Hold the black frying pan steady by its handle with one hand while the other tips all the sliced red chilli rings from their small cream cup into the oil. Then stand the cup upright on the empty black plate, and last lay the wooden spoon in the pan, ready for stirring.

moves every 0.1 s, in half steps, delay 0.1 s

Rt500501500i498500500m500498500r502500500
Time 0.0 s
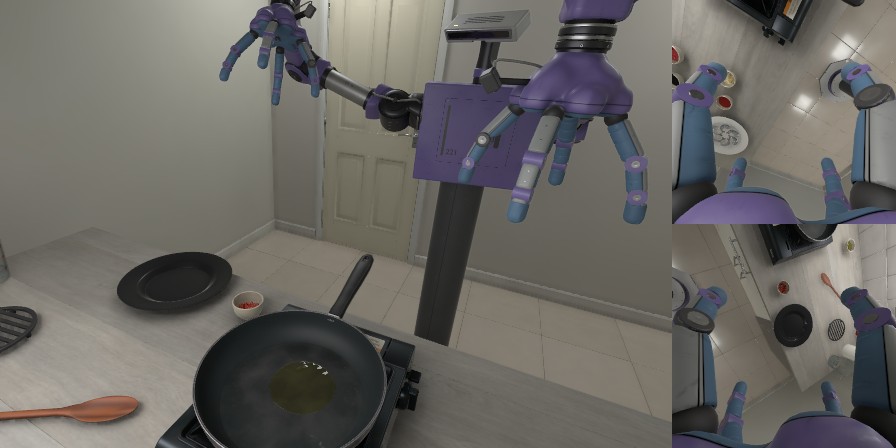C524 R460511480488590458401488504195t500390679i609500679m500609679r391500679 L574538371500600500425500566195t500610679i610500679m500390679r390500679

Rt500505501i492500502m500492502r508500502
Rt500525508i484500505m500484505r516500505
Rt500525507i484500504m500484504r516500504
Rt500526505i483500503m500483503r517500503
Rt500530501i486500502m500483502r514500502
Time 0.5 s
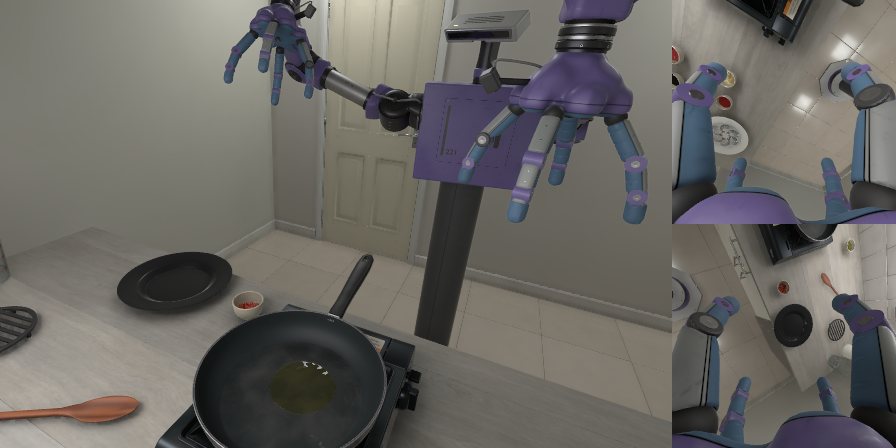C524 R460511480488590458401488504153t500418686i591500684m500591684r409500684 L573538371500600500425500566195t500610679i610500679m500390679r390500679

Rt500533497i488500501m500483502r512500501
Rt500533494i490500500m500485500r510500500
Rt500531491i493500500m500489500r507500500
Rt500530488i494500499m500492499r506500499
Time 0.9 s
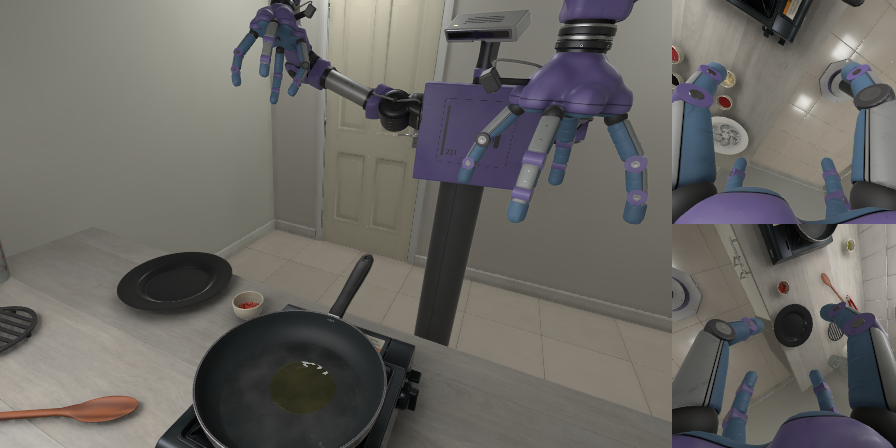C524 R460511480488590458401488504090t500461681i577500684m500571685r423500684 L574538371500600500425500566195t500610679i610500679m500390679r390500679

Rt500527487i494500499m500493499r506500499
Rt500522489i495500499r505500499
Rt500518490i495500498m500495498r505500498
Rt500516491i495500498m500495498r505500498
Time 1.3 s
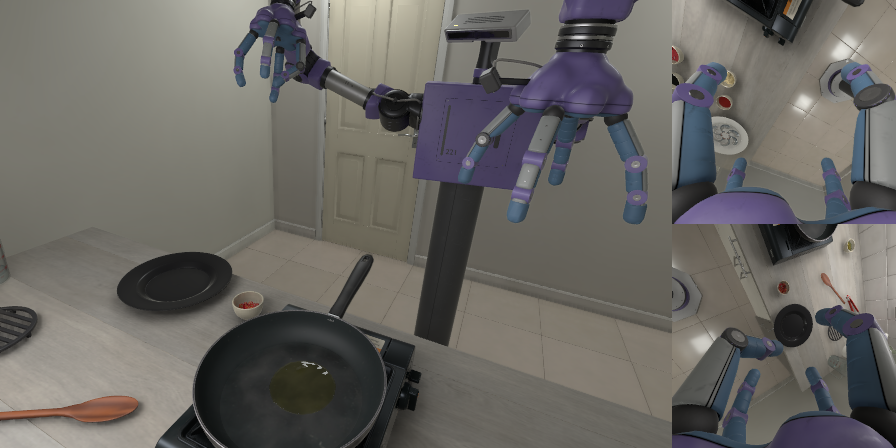C524 R460511480488590458401488504051t500493666i570500683m500564683r430500683 L574538371500600500425500566195t500610679i610500679m500390679r390500679

R500500500501502498500t500505498i498500499m500498499r502500499 Lt500493500i493500500m500507500r507500500
R500504497500506493500t500504499i497500499m500498499r503500499 L494502498499504504500t500488500i488500500m500512500r512500500
R499510494502512484500t500508492i497500499m500498499r503500499 L491502496498510506500t500489500i489500500m500511500r511500500
R496518488502518472500t500507494 L486506492497518510500t500492500i489500500m500511500r511500500
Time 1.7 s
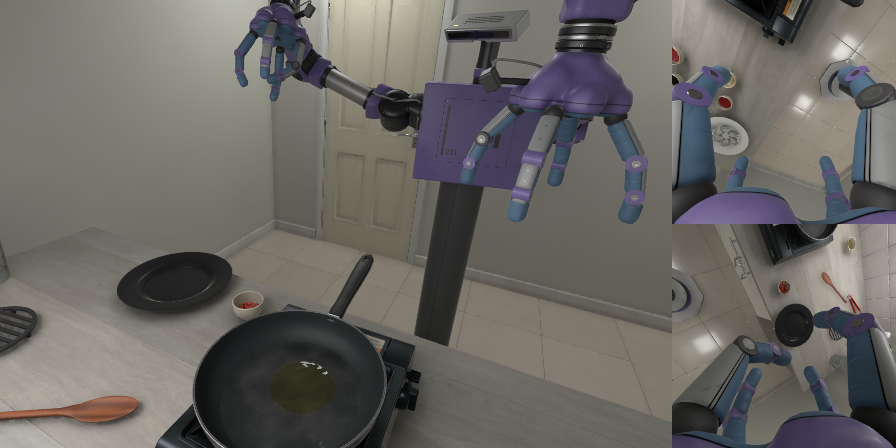C524 R461512480490590458401492507039t500502662i566500681m500561682r434500681 L573538371498600500427499568180t500600679i600500679m500400679r400500679

R497522483504526463500t500507494i497500499m500498499r503500499 L480508491497522515500t500495500i489500500m500511500r511500500
R497526476504532456500t500507494i497500499m500498499r503500499 L475510490494528518500t500495500i489500500m500511500r511500500
R500530468505534452500t500507494m500498499 L473510490493532520500t500494500i489500500m500511500r511500500
R501534461503536451500t500507494i497500499m500498499r503500499 L471512492492536521500t500493500i489500500m500511500r511500500
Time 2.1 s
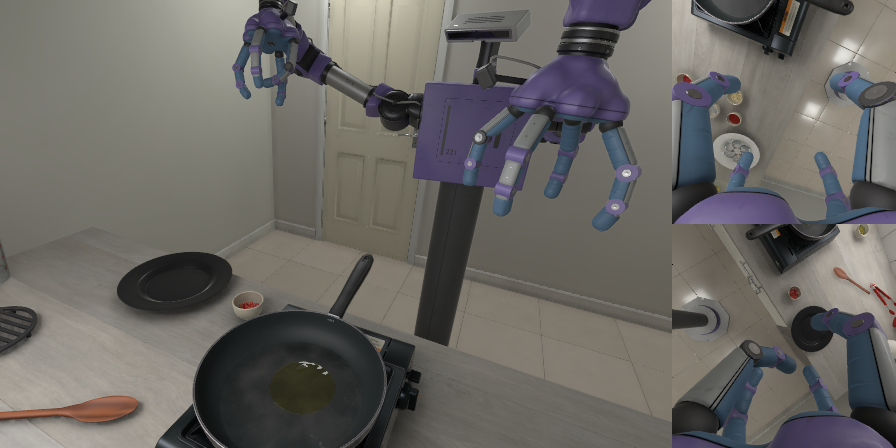C524 R461518475511592463407523529024t500514652i563500680m500558680r437500680 L567540368486599497443494582156t500591679i585500679m500415679r415500679

R502536455503538451500t500506493m500498499 L473514493491538523500t500492500i489500500m500511500r511500500
R502538452503536451500t500506493i498500499m500498499r502500499 L473516496488538524500t500491500i489500500m500511500r511500500
R503538451503536451500t500506493 L477516498489536522500t500491500i488500500m500512500r512500500
R504540446500536451500t500506493 L478516499488536521500t500491500i488500500m500512500r512500500
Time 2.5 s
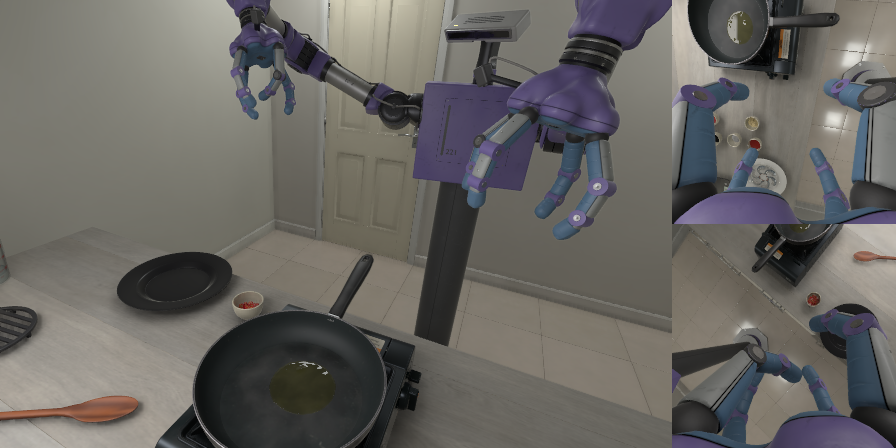C524 R463525465533586460432550553014t500522643i560500679m500555679r440500679 L561543367469595496468494595131t500580679i571500679m500429679r429500679

R502542445500538451500t500506493 L479516502488538521500t500491500i488500500m500512500r512500500
R502544445500538451500t500505493 L480516503486538520500t500491500i488500500m500512500r512500500
R502544445500536451500t500505493 L482516504486538520500t500489500i495500500m500505500r505500500
R502546445500536451500t500505493 L482518504483538520500t500488500i494500500m500506500r506500500
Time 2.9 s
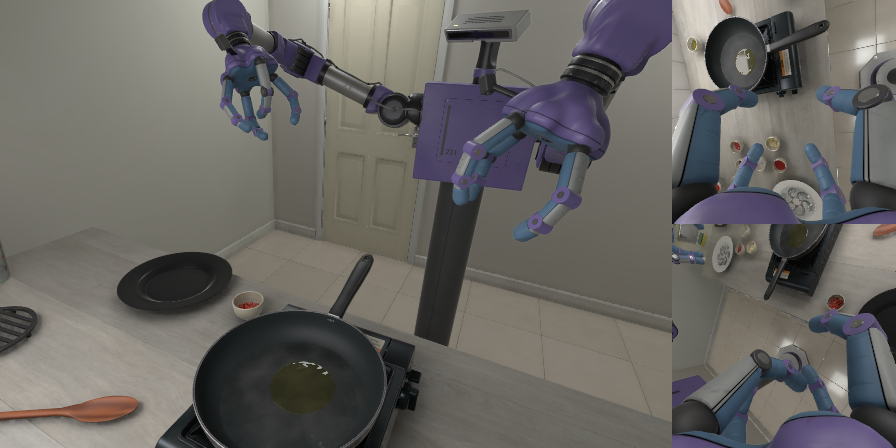C524 R464533455547574452465566566008t500528635i560500679m500555679r440500679 L557545368457590496492500600108t500569679i559500679m500441679r441500679

R502546445500536451500t500504494 L482520504483538520500t500488500
R501548447500536451500t500502496 L484520506483536517500t500499499i496500499m500504499r504500499
R501548447502536450500t500501497 L483518507483536517500t500496499i491500498m500509498r509500498
R498548447500536448500t500501497 L483520507482536519500i497500499m500503499r503500499
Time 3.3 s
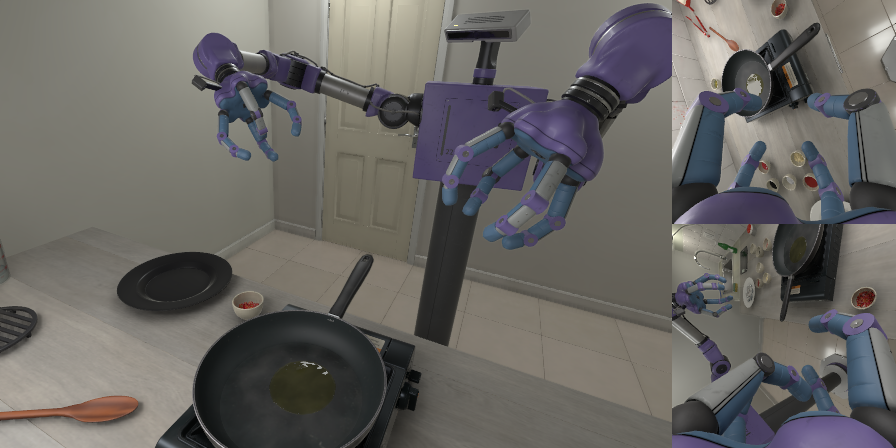C524 R465543442558554438513568572003t500533627i560500679m500555679r440500679 L552549369443582499521516596092t500559679i552500678m500448678r448500678

R497548449500536451500t500501497 L483522507480536518500t500492499i494500499m500506499r506500499
R498548452500536451500t500501497 L484522508480536518500t500497500i504500501m500496501r496500501
R498546452502536450500t500501497 L483522510478536517500t500499501i504500501m500496501r496500501
R499548453502536450500t500501497 L483524507477536518500
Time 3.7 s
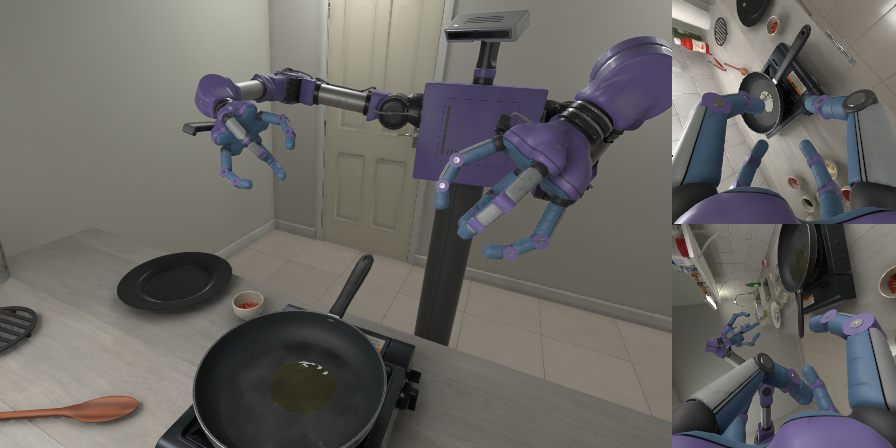C524 R464552432556534425554554564002t500534623i560500679m500555679r440500679 L549553371434575503542534584086t500554678i552500678m500448678r448500678

R497548456503536451500 L481524509477536518500
R497546459503536451500 L483524510478534517500
R497546463503536451500 L483524510476534517500
R497546466502536450500 L483526510476534517500
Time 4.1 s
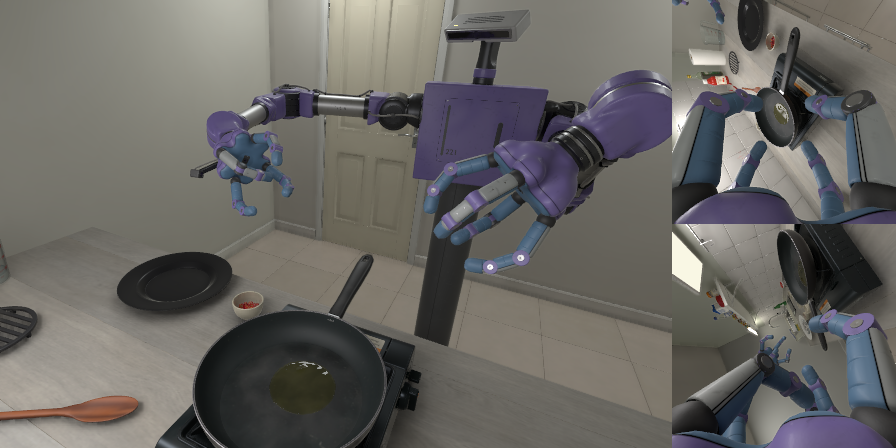C524 R463560424546520414581530551001t500535621i560500679m500555679r440500679 L545557373427568508555550567087t500554679i553500679m500447679r447500679

R498546469503536451500t500500502 L481526509476532517500
R497542473503536451500 L480526511474532519500
R499540477503536451500 L482528512474532519500
R498542482506536450500t500500499 L484528513474532519500
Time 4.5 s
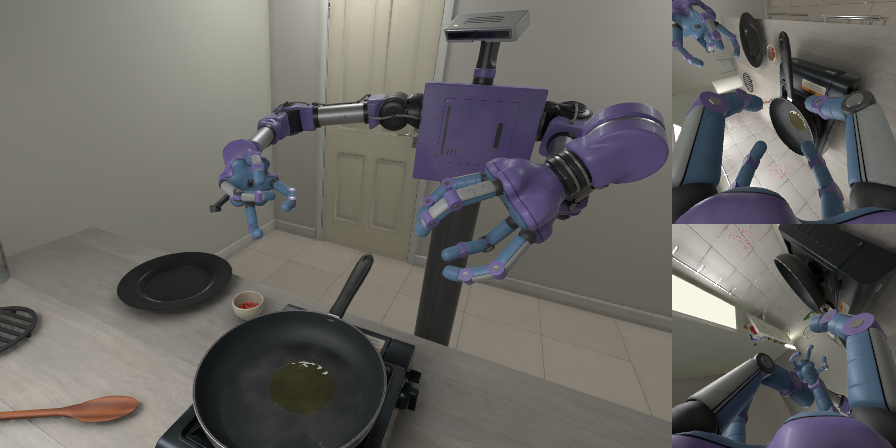C524 R461570418528509405596496528001t500535623i560500679m500555679r440500679 L541563375422561514560568542087t500554679i554500679m500446679r447500679

R498540486506536450500 L482528514474532519500
R497538490506536450500 L482528514473530517500
R496538495506536450500 L482526514472530519500
R498538499508534451500t500500502 L481528516472530519500
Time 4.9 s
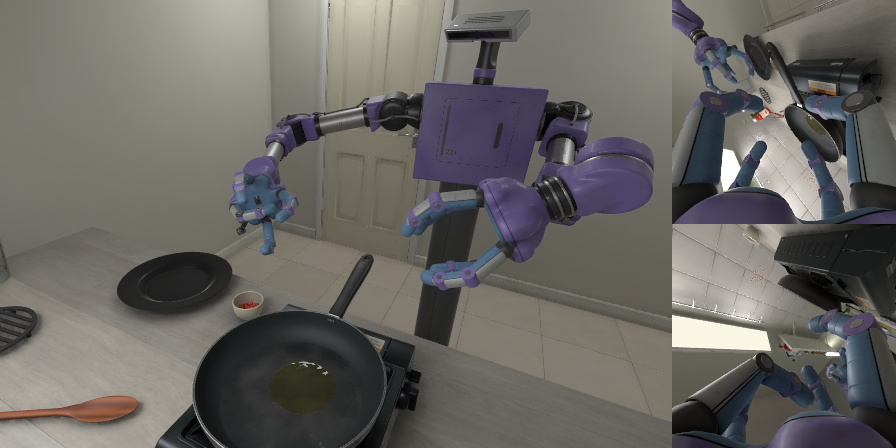C524 R460578415506508400592460502001t500535622i560500679m500555679r440500679 L537568378419554521557581514087t500554679i554500679m500446679r447500679

R499536502508534451500 L481530516472530519500
R497536505509534450500 L483530517473530517500
R497536508509534450500t500500498 L484530518472530519500
R497536510509534450500 L484530518473528520500
